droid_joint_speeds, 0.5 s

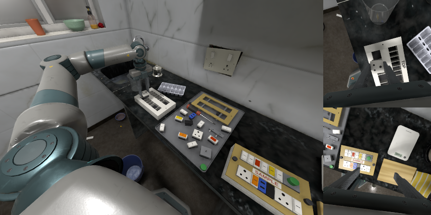R joints 105 70 -77 123 -70 109 -123, 440 -382 1090, 0 0 -100, 0 -100 0, 128. L joints 91 70 -86 104 -88 94 -75, 547 465 949, -1 -1 -100, 95 -33 0, 46. Torso joints 661. Base. Camera 122 45 1389, 59 39 -71, 55 -84 0

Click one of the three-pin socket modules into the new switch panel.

[0.00, 0.00, 0.00, 0.00, 0.00, 0.00, 0.00, 0.00, -0.01, 0.00, -0.03, -0.08, -0.02, -0.02, 0.02, 0.72, 0.000, 0.000, 0.000, 0.000]
